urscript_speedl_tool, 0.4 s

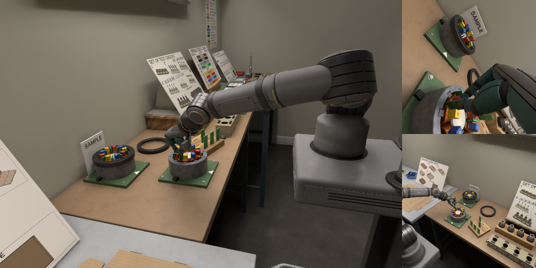R -88 347 709, 7 94 33, -83 -13 54, 0, tips 13 33 104, 14 44 105, 6 37 53. Base. Camera 1274, -2 38 92, 100 5 0

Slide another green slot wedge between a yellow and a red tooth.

speedl(in_tool([0.008, -0.003, 0.021, 0.00, 0.00, 0.00]), a=5)
rq_move(255)
set_thumb([0.000, 0.000, 0.000])
set_index([0.000, 0.000, 0.000])
set_middle([0.000, 0.000, 0.000])
set_base([0.000, 0.000, 0.000])
